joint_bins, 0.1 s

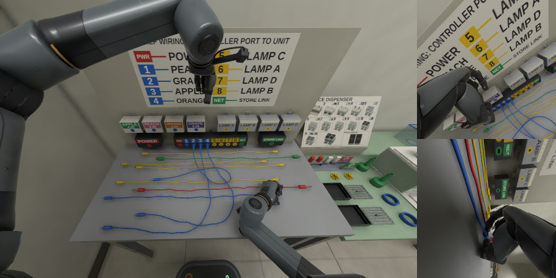R joints -14 32 -41 112 -53 -92 50, 392 -315 6, -2 -76 -64, 94 -23 24, 6, tips 16 30 108, 25 60 109, 6 44 75, -13 40 66. L joints 103 50 -69 90 -103 86 -117, 564 -12 386, 0 0 -100, -100 0 0, 15, tips 17 -24 108, 26 -68 109, 6 -44 75, -13 -41 67. Torso joints 699. Base. Camera 132 -2 617, 71 -2 -70, -3 -100 0

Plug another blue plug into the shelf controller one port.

128 128 128 128 128 128 128 1 128 129 128 128 127 128 128 128 128 128 128 128 128 128 128 128 128 128 128 42 128 128 128 128 128 128 128 128 128 128 128 128 128 128 128 128
